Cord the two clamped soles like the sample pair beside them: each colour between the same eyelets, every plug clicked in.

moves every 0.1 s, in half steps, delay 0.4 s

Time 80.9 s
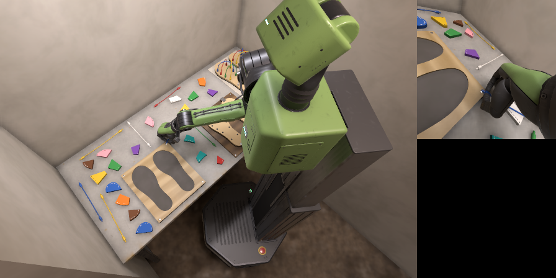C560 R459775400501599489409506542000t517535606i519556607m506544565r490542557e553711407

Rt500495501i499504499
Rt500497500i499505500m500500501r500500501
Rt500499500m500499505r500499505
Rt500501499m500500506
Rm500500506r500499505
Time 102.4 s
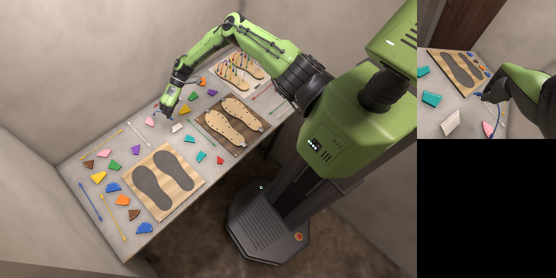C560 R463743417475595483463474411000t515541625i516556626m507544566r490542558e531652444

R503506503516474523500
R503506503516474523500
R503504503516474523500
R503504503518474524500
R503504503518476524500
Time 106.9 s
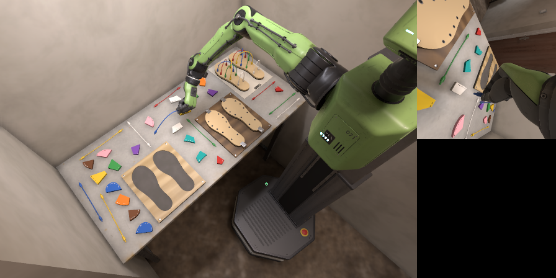C560 R475746426432572485535513407000t515541625i516556626m507544567r490541560e542650451

R591498509490468508500
R580494508492472507500t501509497i502491497
R564494510494478504500t501510497i502490497m500500499r500501499
R543494507497486503500t500509497i501491497r500501498
R525496503497492501500t500507498i501492498r500501499
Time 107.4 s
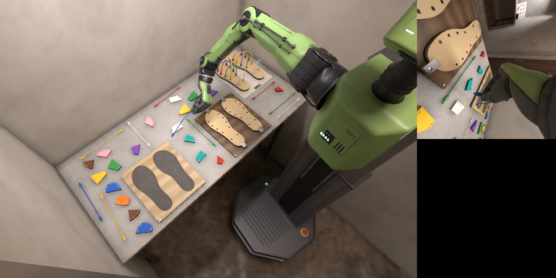C560 R496748428434564461557510419000t515541625i516556626m507544567r490541560e549652453

R511496501m500500501
R503498499500498500500r500500501
Rt500509497
hold
hold
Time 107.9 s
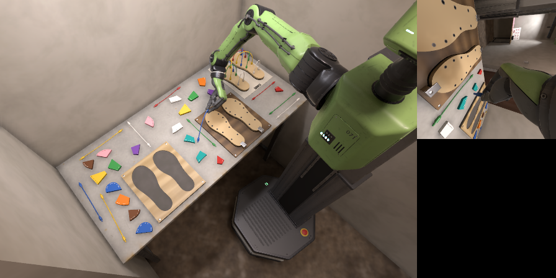C560 R509747429438560449568509428000t515541625i516556627m507544566r490542559e552650454

hold
hold
hold
hold
hold
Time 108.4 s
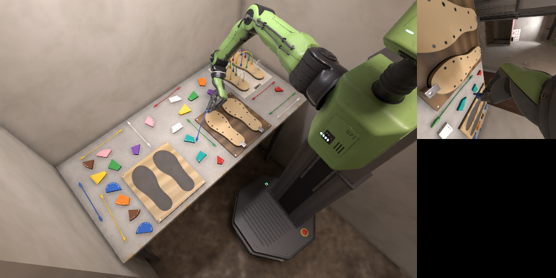C560 R509746429439560449569509428000t515541625i516555627m507544568r490542560e551650454

hold
hold
R499502502496508500500
R497506507493516501500
R498512510488524501500
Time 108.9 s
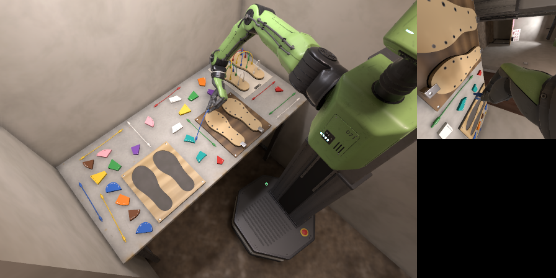C560 R509746429439560449569509428000t515541625i516555627m507544568r490542560e551650454

R498518508484530501500
R501524503480532500500
R503526497478532499500
R506530492477530498500
R506534487479528497500
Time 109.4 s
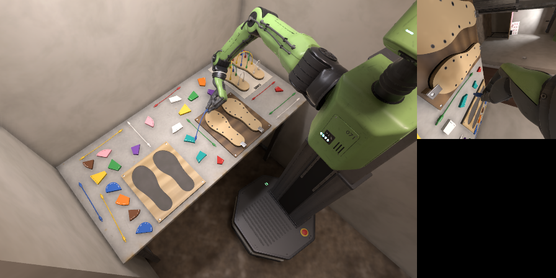C560 R508748431432557453559504419000t515541625i516555627m507544568r490542560e559658454

R505538485484526497500
R503538488489524499500
R503530493494516499500
R502520496498510499500
R501512498
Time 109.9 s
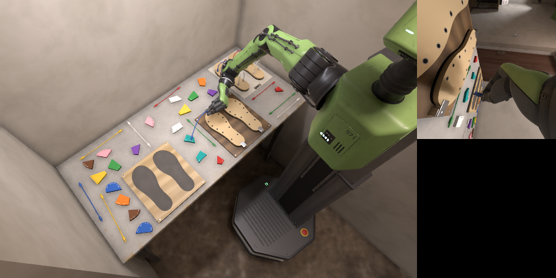C560 R509756429422550463534486407000t515541625i516555627m507544568r490542560e570674449

R500506500500502500500
hold
hold
hold
R499488502500494500500
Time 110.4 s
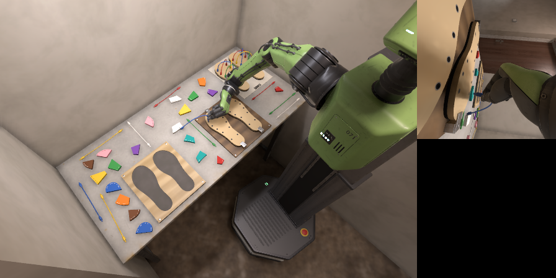C560 R509762428418549471524482404000t515541625i516555627m507544568r490542560e572679446

R499480502500490500500
R499490502501496498500
R500506500501504498500
R503514499500506500500
R501512498501506503500
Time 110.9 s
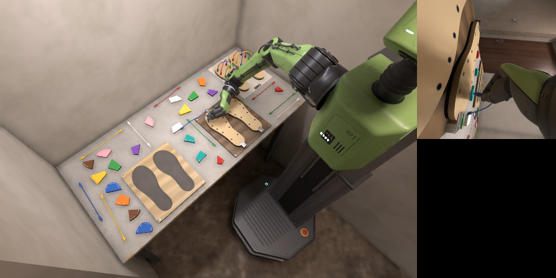C560 R509760429419549469526482405000t515541625i516555627m507544568r490542560e571678447

R501508498
R501506498500502500500
hold
hold
hold
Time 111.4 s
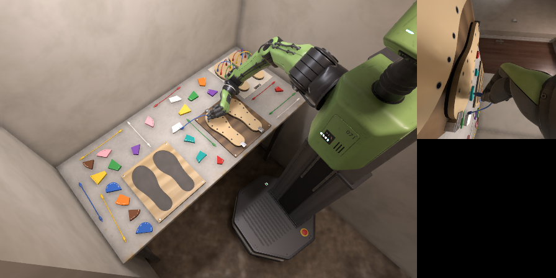C560 R509762429418549471523483404000t515541625i516555627m507544568r490542560e572679446

R500506500500504500500
R500512500500506500500
R501512498500506500500
R501508498
R500506500500502500500
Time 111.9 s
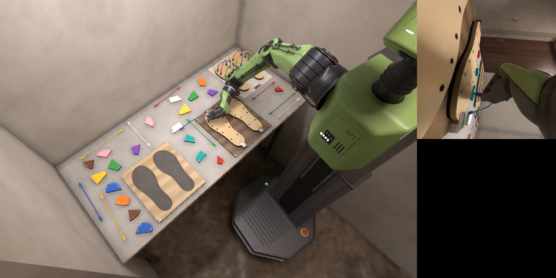C560 R509762428418549472522482404000t515541625i516555627m507544568r490542560e573680445

R502506501501502498500i501492497
Rt501510497i501490497
Ri502489496m500500499r500500499
Rt502510497m500500498
hold
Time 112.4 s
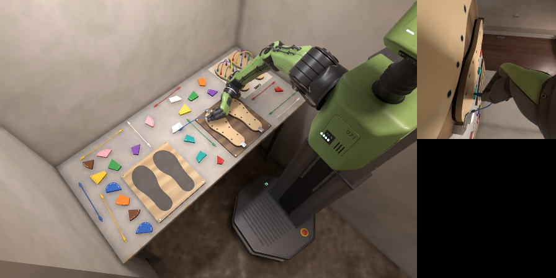C560 R509765428417549475519482403000t515541625i516556627m507544568r490542560e573682444

hold
hold
R502504501500502500500
Rm500500501
R501504503
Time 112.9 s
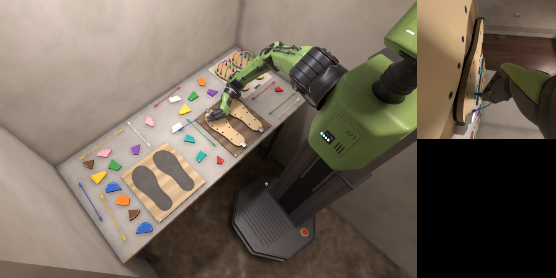C560 R509765428417549475518482403000t514542625i516557627m507544566r490542559e574682444

hold
hold
hold
R503504503
R503506503501502498500
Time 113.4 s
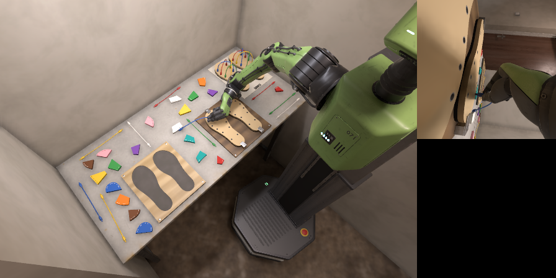C560 R509765428416549476518482403000t513542625i516557627m507544567r490542559e574683443

hold
hold
hold
R497500501
R495498502r500500501
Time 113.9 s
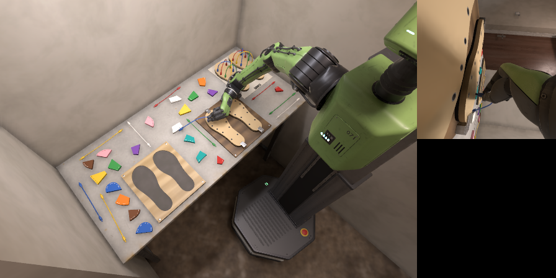C560 R509766429416549476517482403000t512543625i516556626m507544567r490542559e574683443

R497498503500500500500t503504499i501493498m500500502r500499502
Rt503496500i500500499m500500505r500499505
R500500500t502490500i499505499m500500506r500499505
Rt502490499i499506499m500500506r500499505
Rm500500502
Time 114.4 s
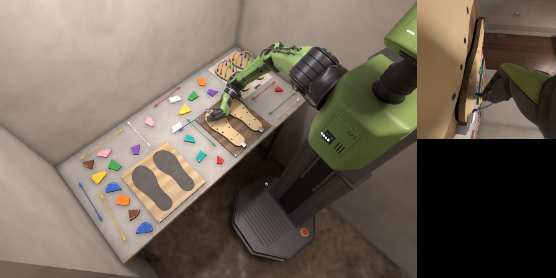C560 R509766429417549476517482403000t512543625i516556626m507544567r490542559e573683443

Rt500497500m500500501
hold
hold
hold
hold
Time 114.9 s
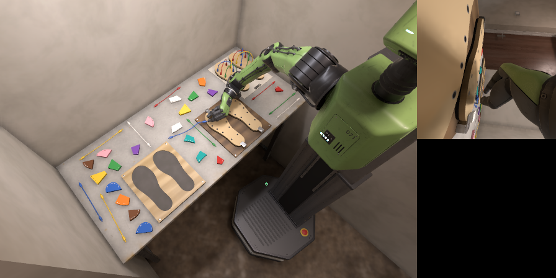C560 R509766429416549476517482403005t515533624i515561625m507544574r490540566e574683443

hold
hold
hold
hold
hold
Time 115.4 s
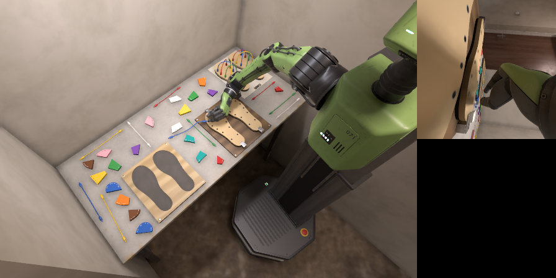C560 R509766429416549476517482403005t515532625i515561625m507544574r490540566e574683443

hold
hold
hold
hold
hold
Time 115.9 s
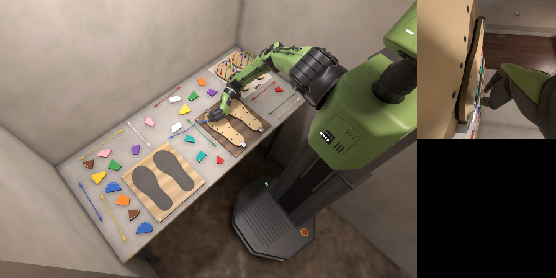C560 R509766429416549476517482403005t515532625i515561625m507544574r490540566e574683443

hold
hold
hold
hold
hold
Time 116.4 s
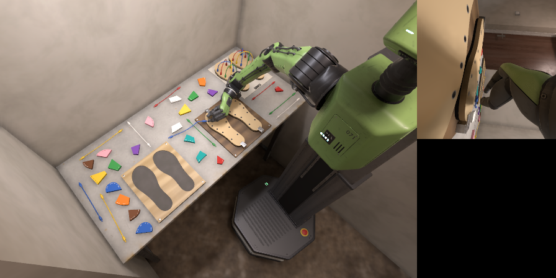C560 R509766429416549476517482403005t515532625i515561625m507544574r490540566e574683443

hold
hold
hold
hold
hold
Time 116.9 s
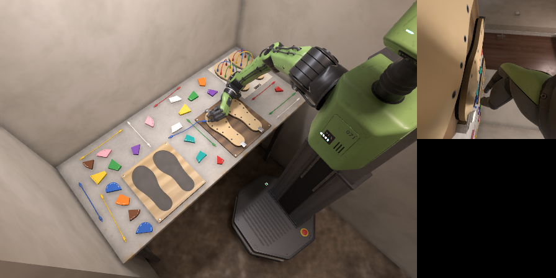C560 R509766429416549476517482403005t515532625i515561625m507544574r490540566e574683443

hold
hold
hold
hold
hold
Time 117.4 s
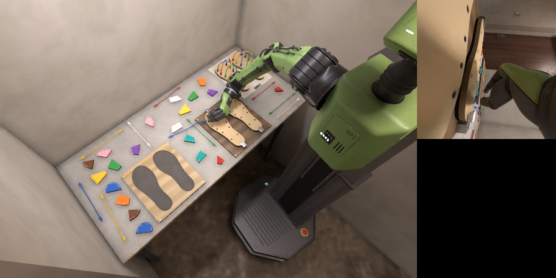C560 R509766429416549476517482403005t515532625i515561625m507544574r490540566e574683443

hold
hold
hold
hold
hold
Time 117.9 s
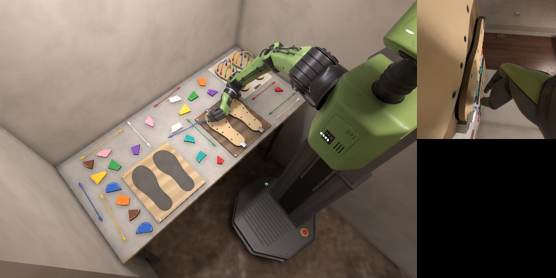C560 R509766429416549476517482403005t515532625i515561625m507544574r490540566e574683443

hold
hold
hold
hold
hold
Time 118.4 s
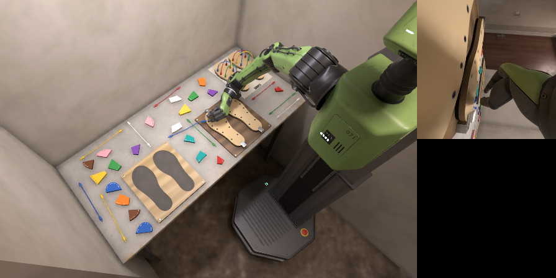C560 R509766429416549476517482403005t515532625i515561625m507544574r490540566e574683443

hold
hold
R499478502497492501500t500497500i500502500
R496460505494486499500i499503500
R473462512491492491500i500503500
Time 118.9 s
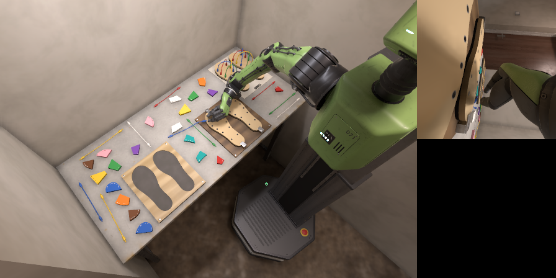C560 R509766429416549476517482403005t515532625i515561625m507544574r490540566e574683443

R447474515491504485500
R427488519491516481500
R424500522493524477500
R426504523496528476500
R427504524495530478500
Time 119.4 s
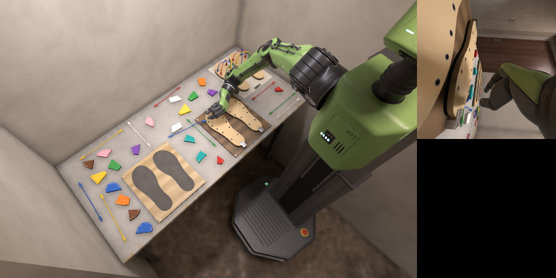C560 R505759430420551469522476405009t515530625i515564625m507544574r490540566e568679446

R430502523492530479500
R434500524491530481500
R438498524493530481500
R441498523493532481500
R445496523491532482500
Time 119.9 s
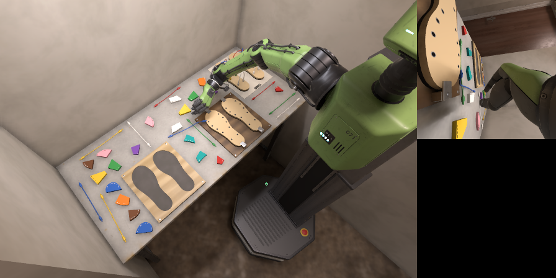C560 R486759437426566483494469405010t515529625i515564625m507544574r490540566e559680443

R448496522490532484500
R451496521490532484500
R455496521491532485500
R459496523491534485500
R461496522491534487500
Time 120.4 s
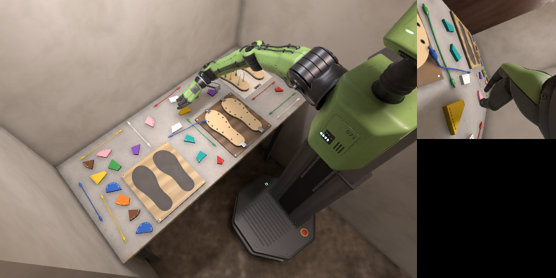C560 R470759444436577497462465414010t515529625i515564625m507544574r490540566e552680441

R465496519490534489500
R467498518490534489500
R470498517490534489500
R475498517492534490500
R479498517492534490500
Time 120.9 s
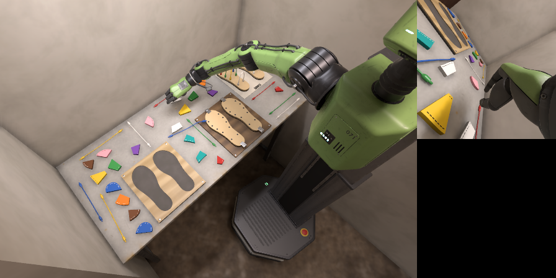C560 R460758450448585507434465434010t515529625i515564625m507544574r490540566e548678441

R482498516491534491500
R484500515491534491500
R488502512493536492500
R490502511492536494500
R495500511492536494500
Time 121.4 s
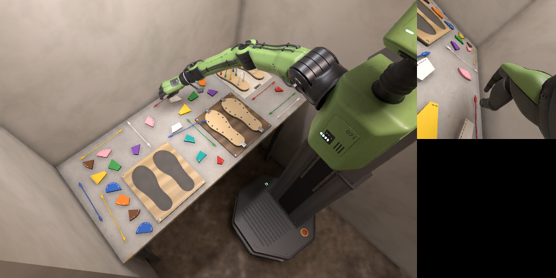C560 R453758455461591514413468461010t515529625i515564625m507544574r490540566e546677441

R498500510492536494500
R501500507493536497500
R504500506493536497500
R506500505494536499500
R511498505494536499500
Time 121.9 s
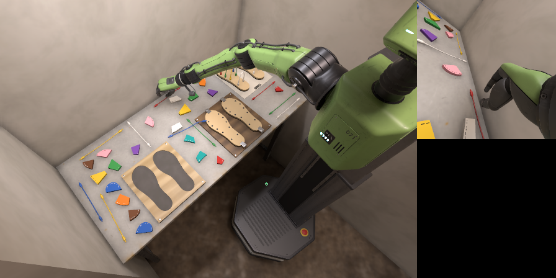C560 R451758458472594517404472495010t515529625i515564625m507544574r490540566e545676441

R514498504493536501500
R514496504495536502500
R516496503495536502500
R517494501496536505500
R517494501496536505500
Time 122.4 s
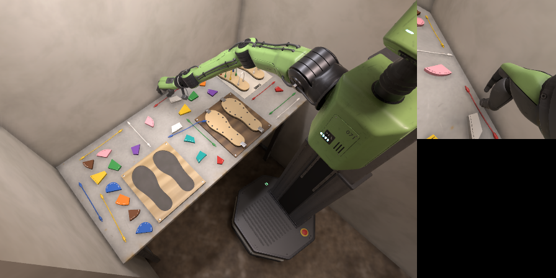C560 R453758460480596519408475529010t515529625i515564625m507544574r490540566e546676442

R517494501496530505500
R513494500497522505500
R509496500498516504500
R505498498499510502500
hold
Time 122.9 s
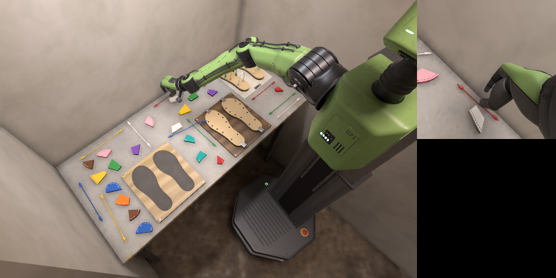C560 R458757461483596520423474558010t515529625i515564625m507544574r490540566e547676442

hold
R502500501500500500500
hold
hold
hold
